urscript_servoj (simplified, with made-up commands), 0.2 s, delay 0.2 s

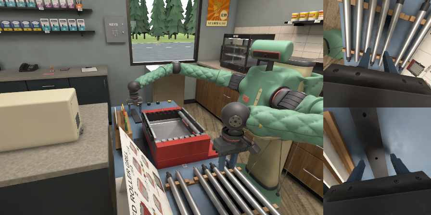R joints 102 47 -108 85 -81 81 -58, 890 -349 34, 0 0 -100, -100 -7 0, 70. L joints 126 72 -118 111 103 -93 -54, 667 479 157, -2 -1 -100, 100 -1 -2, 33. Torso joints 492. Base. Camera 1037 899 613, -25 -88 -40, -96 28 0
right: servoj([1.7841, 0.8195, -1.8850, 1.4830, -1.4133, 1.4142, -1.0067])
right: rq_move(93)
left: servoj([2.2012, 1.2570, -2.0615, 1.9405, 1.7935, -1.6183, -0.9395])
left: rq_move(178)
set_torso([0.492])
set_base([0.000, 0.000, 0.0000])

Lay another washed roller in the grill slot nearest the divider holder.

left: servoj([2.1914, 1.2754, -2.0602, 1.9428, 1.7662, -1.6029, -0.9548])
set_base([0.000, 0.000, 0.0009])
